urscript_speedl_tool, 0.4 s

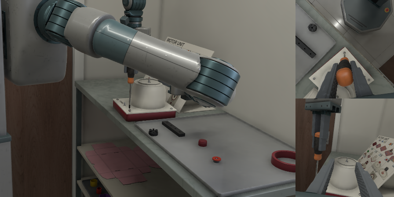R 95 356 1477, -42 5 91, 91 0 42, 50. L -45 346 1547, 0 100 0, -98 0 21, 29. Base. Camera 554, 2 28 96, 100 -5 0

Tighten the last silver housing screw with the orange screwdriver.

speedl(in_tool([0.000, 0.000, 0.000, 0.00, 0.00, 0.00]), a=5) # right
rq_move(155) # right
speedl(in_tool([0.001, -0.002, -0.001, -0.01, -0.01, -0.33]), a=5) # left
rq_move(218) # left
set_base([0.000, 0.000, 0.000])
